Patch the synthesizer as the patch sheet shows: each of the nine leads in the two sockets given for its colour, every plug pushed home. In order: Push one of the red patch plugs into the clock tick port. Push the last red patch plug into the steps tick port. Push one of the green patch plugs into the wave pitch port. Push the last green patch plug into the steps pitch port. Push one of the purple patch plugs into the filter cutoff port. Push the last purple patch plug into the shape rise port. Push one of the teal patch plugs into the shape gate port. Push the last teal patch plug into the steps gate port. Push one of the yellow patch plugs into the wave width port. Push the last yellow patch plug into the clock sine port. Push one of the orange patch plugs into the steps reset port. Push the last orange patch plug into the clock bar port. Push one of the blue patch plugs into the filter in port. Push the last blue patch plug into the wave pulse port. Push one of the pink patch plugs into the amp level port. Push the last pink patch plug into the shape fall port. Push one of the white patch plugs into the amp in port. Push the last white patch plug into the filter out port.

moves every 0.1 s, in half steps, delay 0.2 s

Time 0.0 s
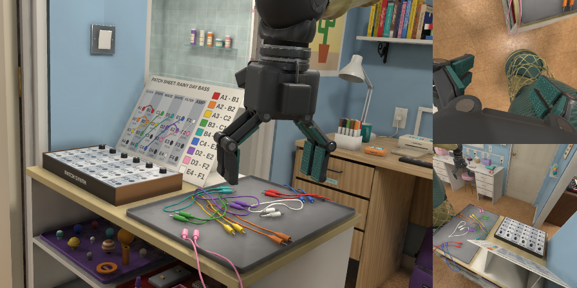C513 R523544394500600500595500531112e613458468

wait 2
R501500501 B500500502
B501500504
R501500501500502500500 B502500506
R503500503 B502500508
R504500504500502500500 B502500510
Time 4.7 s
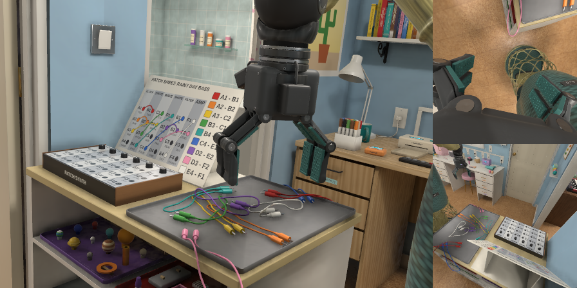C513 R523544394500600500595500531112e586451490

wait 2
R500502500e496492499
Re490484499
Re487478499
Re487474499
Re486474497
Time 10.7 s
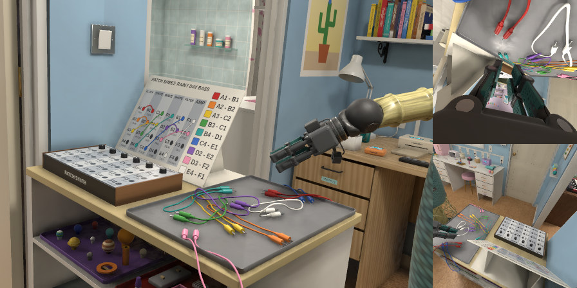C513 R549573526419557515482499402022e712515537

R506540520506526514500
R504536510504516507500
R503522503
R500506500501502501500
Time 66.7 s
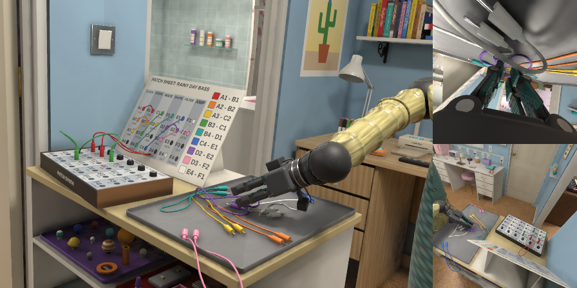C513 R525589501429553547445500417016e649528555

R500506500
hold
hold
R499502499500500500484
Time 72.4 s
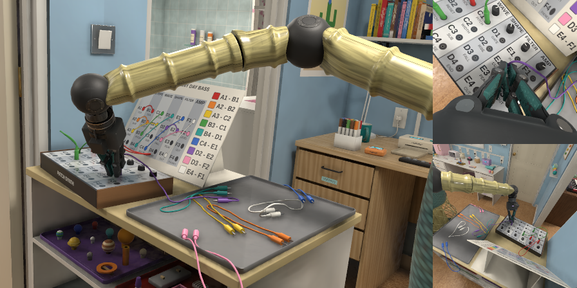C513 R446581517511583555598501479005e552498504

R499504501494500500500
hold
R501504501
hold
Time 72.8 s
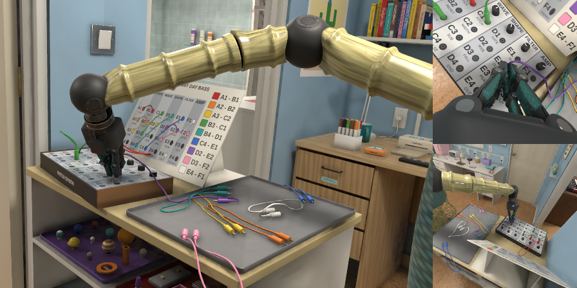C513 R445581517512583554598501478006e552498504

hold
R500500500500500500500
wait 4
R500500500500500500510
R500500500500500500506
hold
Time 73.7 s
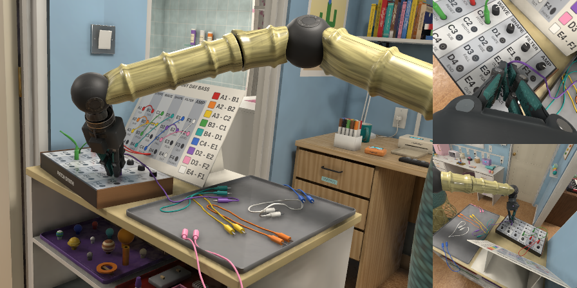C513 R446581517511583554598501479006e552498504

hold
R498488490497500500500
R495466476
R494442463
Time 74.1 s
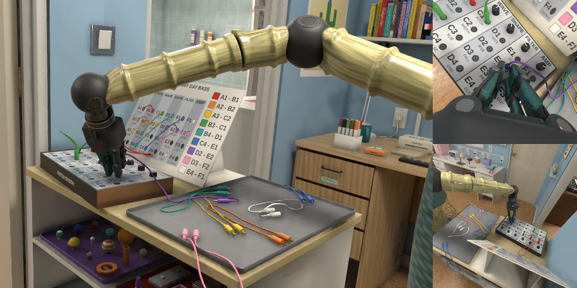C513 R446581517511583554598501479012e552498504

R495424453
R504422456
R515430470
R518452484499500499500
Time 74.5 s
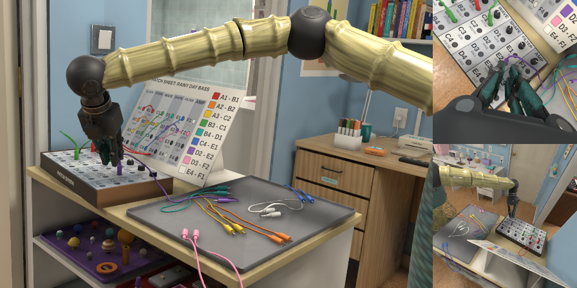C513 R444570510511584553598501479012e552492501

hold
R501498499
hold
hold
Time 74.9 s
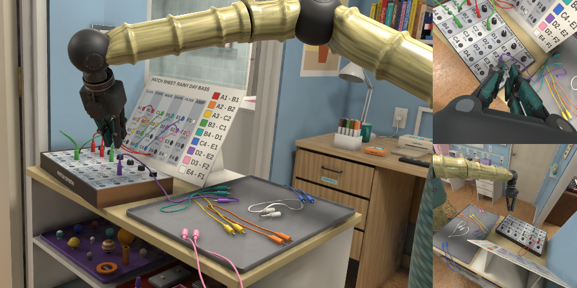C513 R447559505511584553598500479012e555485500

hold
hold
R500500500
hold
hold
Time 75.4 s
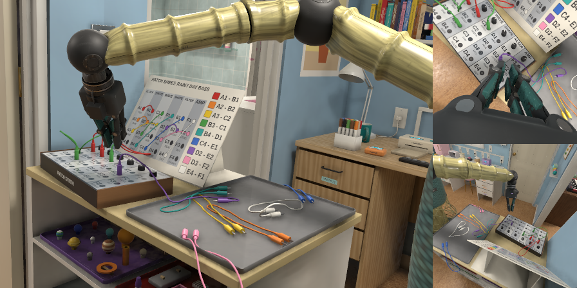C513 R447559505511584553598500479012e555485500

R521496501492506503510
R544494501480514506500
R572500506466526512500
R586512506454538516500
R584518509448542522500
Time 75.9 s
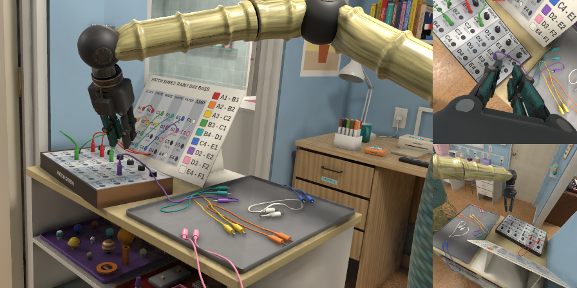C513 R453559505512589544596501472022e559484505

R578518509447542526500
R575516512448542530500e635504587
R577518513448544536500e649464565
R579516510451546542500e663448550
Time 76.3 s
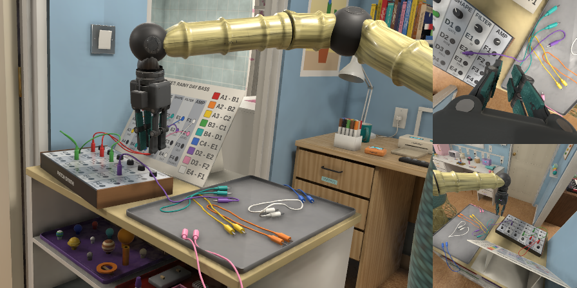C513 R471563507502600506583502445022e582489527

R581518512455546546500e666452539
R584522515460546547500e666464531
R585524513465544547500e667494532
R588524510472540548500e662516529
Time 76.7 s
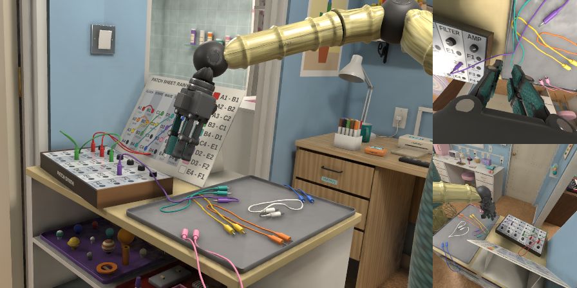C513 R487567509469592479560502420022e614480538

R586528509477538547500e643512517
R578532503482532541500e598484495
R562536496488524533500e535440470
R554536494490518527500e484412451
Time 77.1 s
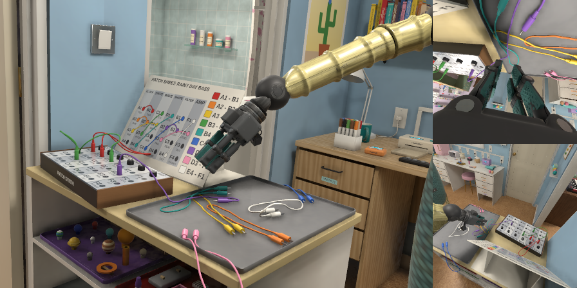C513 R505573512433570477533501406022e647479543

R547536498495516523500e470430459
R534534502497512514500e473470482
R520532505499508507500e479494496
R507520501e486500500
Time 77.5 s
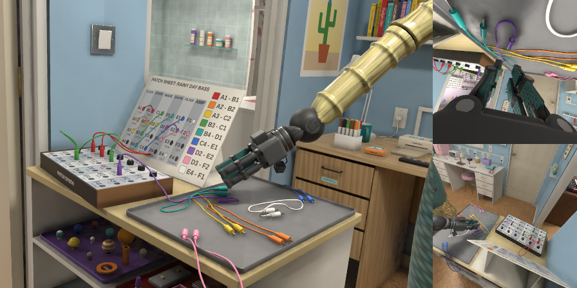C513 R517581511418554483520500402022e649465535

R500506497e494500500
Re499498499
hold
hold
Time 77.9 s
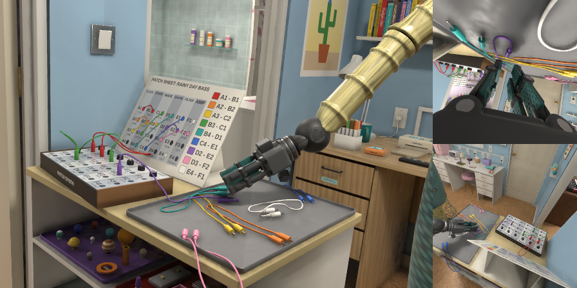C513 R518584511416553485518500402022e646465535

hold
hold
R499500499
hold
hold
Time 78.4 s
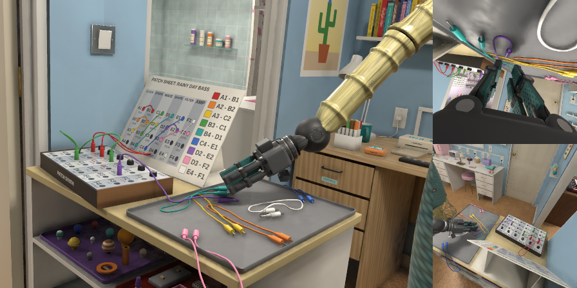C513 R518584511416553485518500402022e646465535

R500500500500500500494
R501512504
R501524507
R500526506
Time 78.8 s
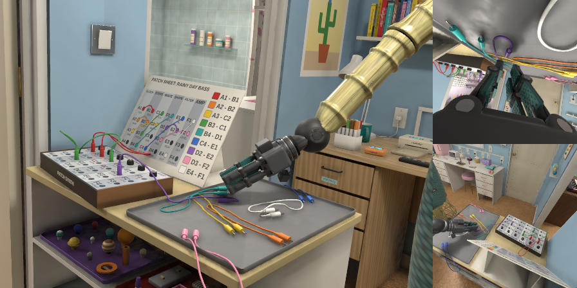C513 R518584511416553485518500402016e646465535

R499520501
R501518499
R501514499
R500510500
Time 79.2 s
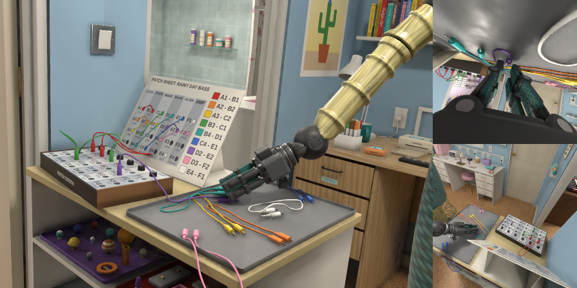C513 R518589512416553485518500402016e644468537

R499506499
hold
hold
R500500500500500500484
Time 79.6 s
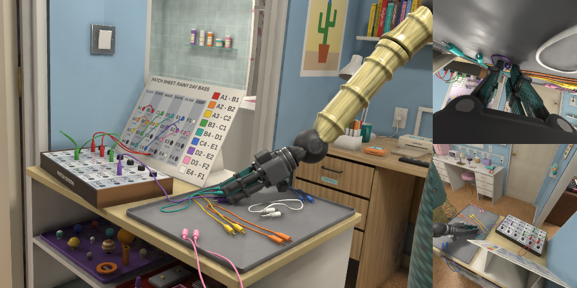C513 R518591512416553485518500402016e642469537

hold
hold
hold
hold
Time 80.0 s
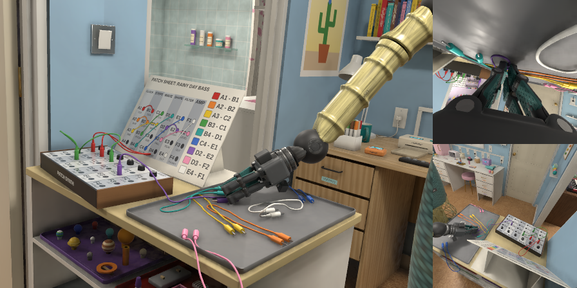C513 R518591512416553485518500402006e642469537

hold
R499474499500498497500
R496448499501494493500
R494432497503490489500
R491434497503488486500
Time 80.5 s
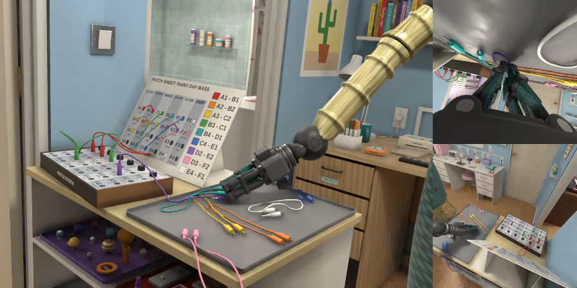C513 R518588512417554484519500402006e643468537

R489434503504486484500e592582540
R486428506507482482500e563570530
R475414503511474472500e506518508
R459402499514466463500e452476492
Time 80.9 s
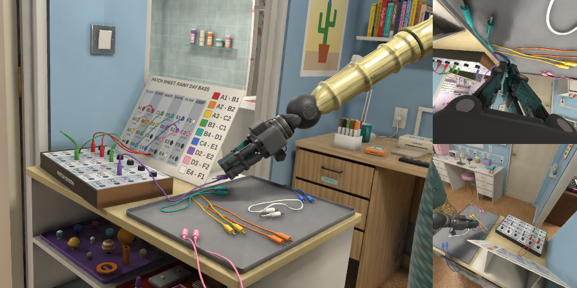C513 R516574513426563479528500404006e659475540

R436412499518462459500
R418430504524458456500
R401458510529456456500e327488482
R388484511536454457500e307526485
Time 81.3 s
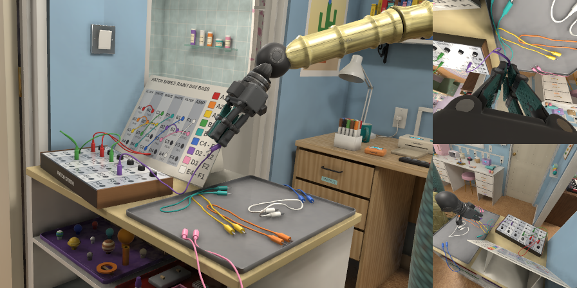C513 R506555514452583472551501414006e652473540

R383504514542454460500e300550478
R380512514546452461500e299560463
R380516514550452465500e310564449
R383518514553454471500e328540427
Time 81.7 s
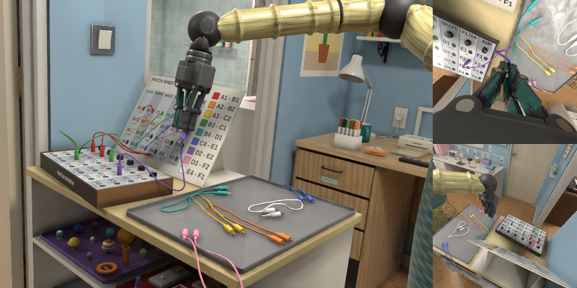C513 R484551518489598486578500437006e614477536

R388518517552456478500
R389516520552456484500
R386524523551458488500
R393544524547464492500
